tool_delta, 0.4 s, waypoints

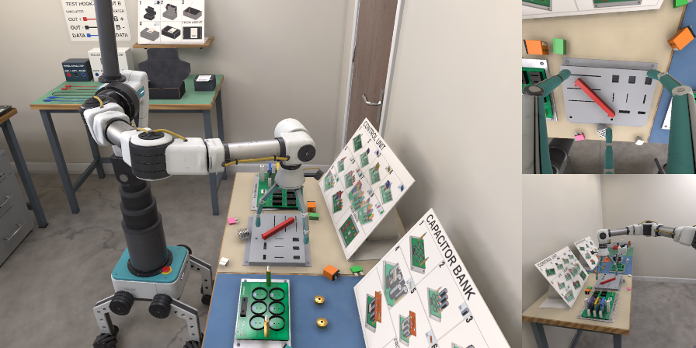R 69 733 949, -1 100 1, -49 1 -87, 165, tips 0 -89 200, 77 44 200, -77 45 199. Base. Camera 799, -1 51 86, 100 2 0

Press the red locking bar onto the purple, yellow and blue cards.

R501500502499501477501t500500499i500500500m500500500 B500500500
